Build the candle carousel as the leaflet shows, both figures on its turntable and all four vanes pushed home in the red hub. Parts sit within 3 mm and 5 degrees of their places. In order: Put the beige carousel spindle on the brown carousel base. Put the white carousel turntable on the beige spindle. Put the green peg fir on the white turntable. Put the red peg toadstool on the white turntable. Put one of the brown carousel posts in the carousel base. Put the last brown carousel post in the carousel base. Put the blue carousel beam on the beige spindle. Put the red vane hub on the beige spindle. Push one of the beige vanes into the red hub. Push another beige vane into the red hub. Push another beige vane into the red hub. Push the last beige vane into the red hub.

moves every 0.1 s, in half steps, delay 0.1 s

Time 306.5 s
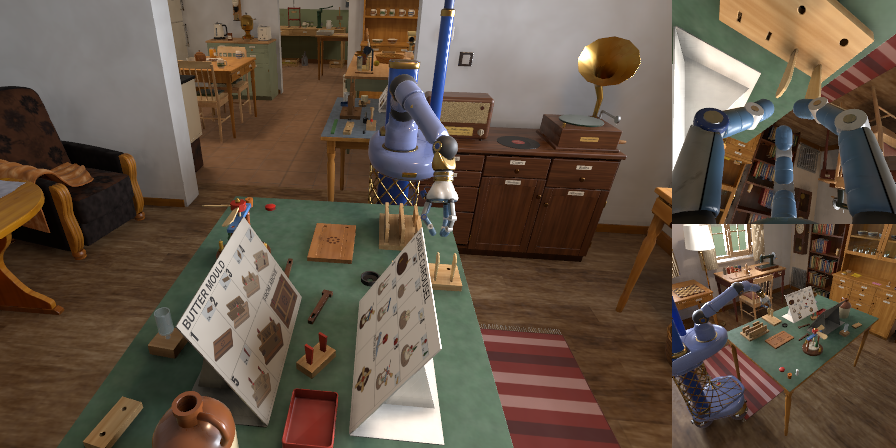C529 R580657523495587450600501491023t500480646i517510647m483510647e558577622

hold
hold
R498522486
R497538476
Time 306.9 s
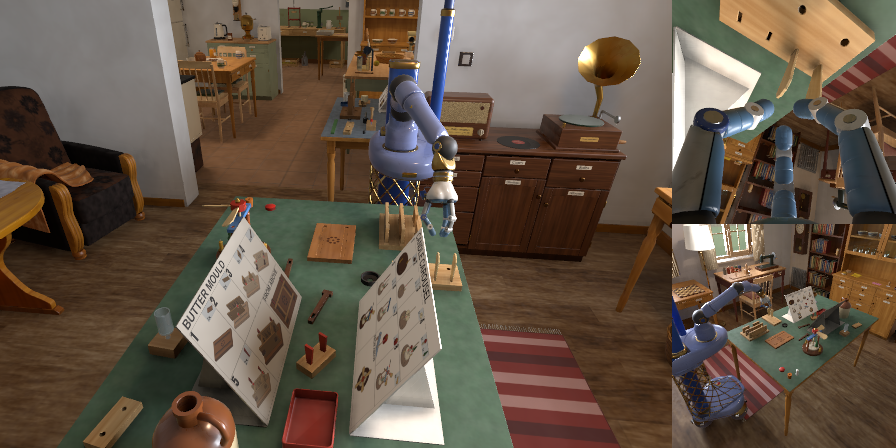C529 R579658523495587451600501491023t500480646i517510647m483510647e558577622

R499548468500502500500
R499550468
R498544470
R499536472
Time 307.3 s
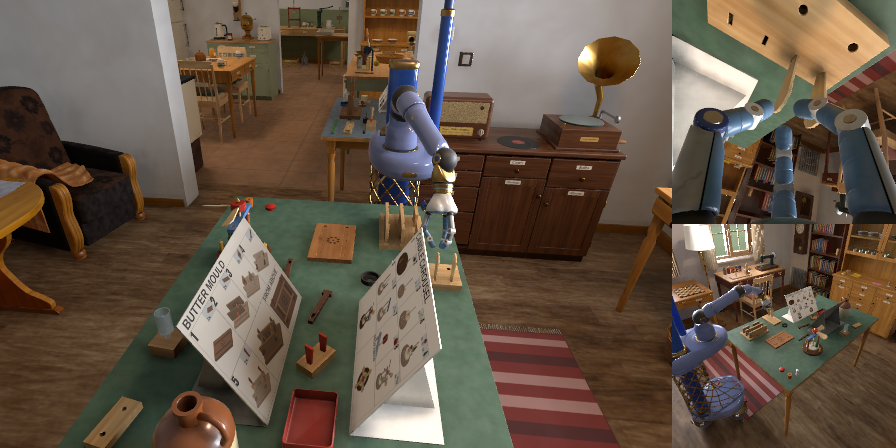C529 R579667519495587451600501490023t500480646i517510647m483510647e561587618

R499532472
R500526475
R500516482
hold
